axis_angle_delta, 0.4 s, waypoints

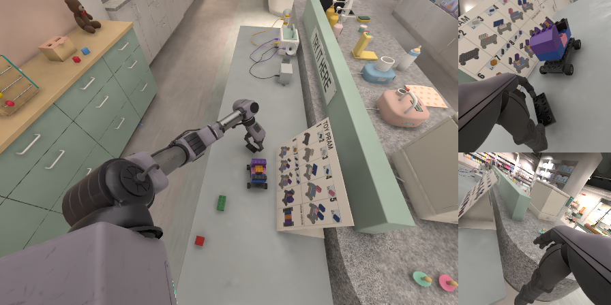R 411 -301 191, 11 24 -96, 94 30 18, 96, tips 15 -12 123, 26 105 124, 5 106 125, -16 106 122, -40 102 103. L 499 497 31, 0 0 -100, -46 89 0, 34, tips 15 -13 114, 24 -80 115, 5 -43 71, -11 -40 63, -27 -38 57. Base. Head 68 57. Camera 186 65 769, 20 50 -84, 93 -37 0

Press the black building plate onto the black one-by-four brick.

right position: 0.0 0.0 0.0; rotation: -0.24 0.74 -0.63 0.3
left position: -0.6 -1.6 8.7; rotation: -0.12 0.02 0.99 0.5; gripper: 1.9; thumb: 0.1 -0.9 -0.1; index: -0.1 0.9 -0.2; middle: 0.0 0.0 -0.1; ring: 0.0 -0.1 -0.2; little: 0.0 0.0 -0.1
base: 0.1 0.0 0.0
